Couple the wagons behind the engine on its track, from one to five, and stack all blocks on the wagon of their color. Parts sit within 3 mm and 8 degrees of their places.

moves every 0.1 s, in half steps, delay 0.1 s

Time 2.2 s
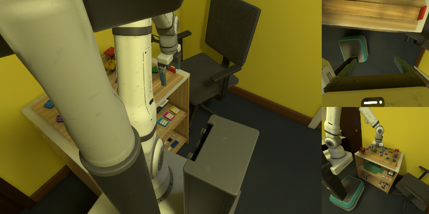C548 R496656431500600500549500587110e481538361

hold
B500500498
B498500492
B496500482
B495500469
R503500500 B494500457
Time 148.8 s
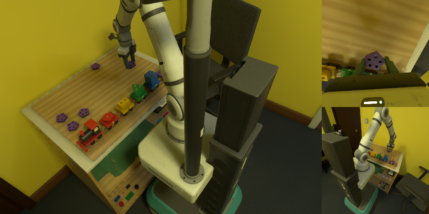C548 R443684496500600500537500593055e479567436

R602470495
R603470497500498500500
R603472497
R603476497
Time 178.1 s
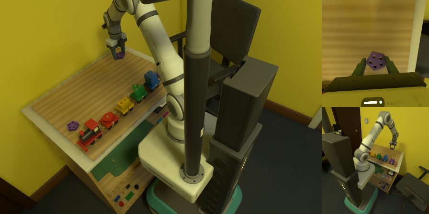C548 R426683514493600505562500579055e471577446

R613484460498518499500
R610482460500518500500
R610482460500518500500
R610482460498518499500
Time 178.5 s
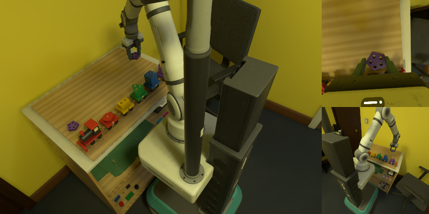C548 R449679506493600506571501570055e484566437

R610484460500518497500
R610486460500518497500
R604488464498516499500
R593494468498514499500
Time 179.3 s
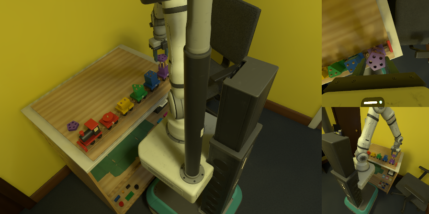C548 R484677494494600507584501555055e501557422

hold
hold
R500508500
R500514500
R500518500
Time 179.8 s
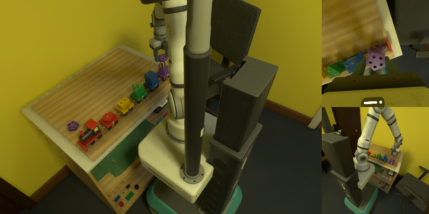C548 R484677494495600507584501554055e502557422

R500520500
R500530500
R500538500
R500536500
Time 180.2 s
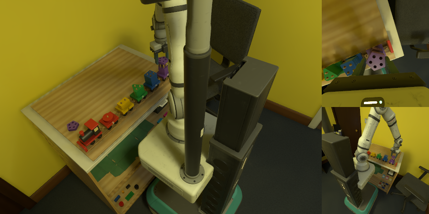C548 R484682494495600507584501554055e501558426

R500528500
R500516500
hold
hold
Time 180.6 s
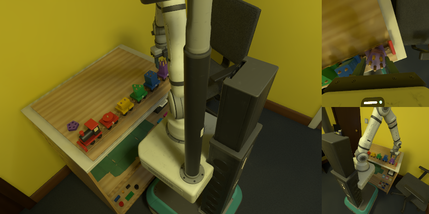C548 R484688494495600507584501554055e500560430

R500500500500500500515
hold
hold
hold
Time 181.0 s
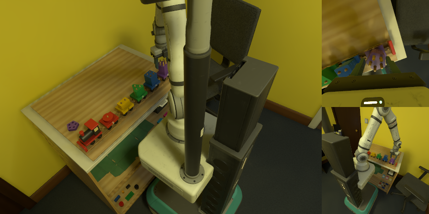C548 R484688494495600507584501554065e500560430

R500496500
R500474500
R497446497
R485424487
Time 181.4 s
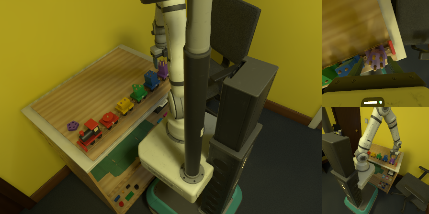C548 R484687494495600507584501554070e500559429

R465420477
R439442458498502499500
R419474444
R408500438497502497500
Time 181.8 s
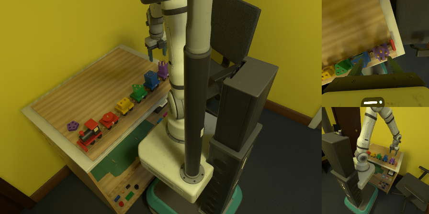C548 R478672489495600507584500554070e501555416

R407512437497504500500
R407520437497504500500
R408522435
R407524437497502500500
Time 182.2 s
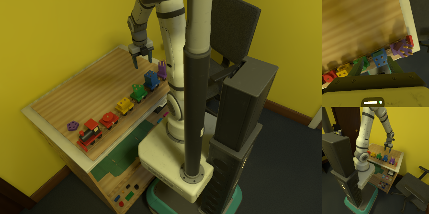C548 R459673476497600506586500552070e496554411

R408524435497504500500
R407524437497504500500
R407524437497504500500
R407524437
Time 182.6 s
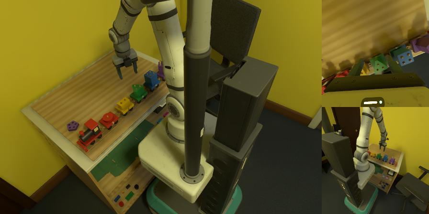C548 R440678463498600505587500550070e488556411

R407524437497502500500
R408524435497502500500
R407524437497504500500
R407524437497504500500
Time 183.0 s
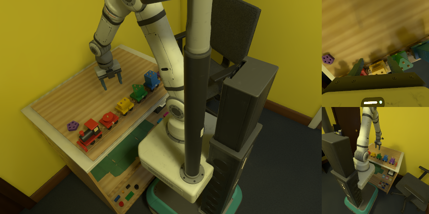C548 R422683449498600504588500548070e477558411

R407524437497504500500
R407524437
R407524437497502500500
R408524438497504500500
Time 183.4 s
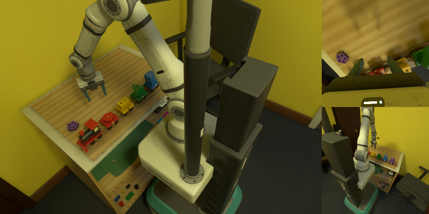C548 R403687436499600503589499546070e464563409

R410526437497504500500
R411532438497502500500
R414540440497502500500
R427548451
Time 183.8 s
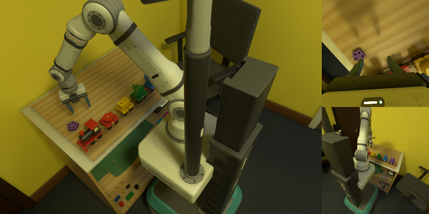C548 R384693423500600501590500544070e450571405

R444552462499502502500
R466546478499502502500
R485536490
R497518497
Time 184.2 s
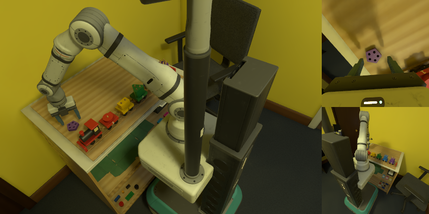C548 R372703415500600500590500543070e438580403

R501506498
hold
hold
R500516500
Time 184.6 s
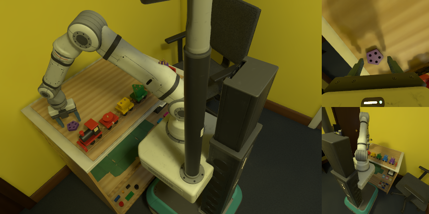C548 R372705414500600500590500543070e437582403

R502532501
R500536503
R499526502
R500514500
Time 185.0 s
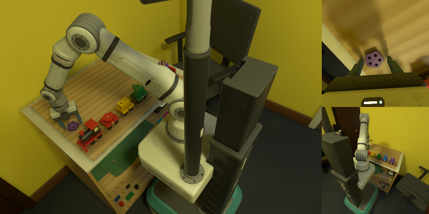C548 R372710415500600500590500543070e435584403

hold
hold
hold
R500498500500500500460
R500500500500500500460
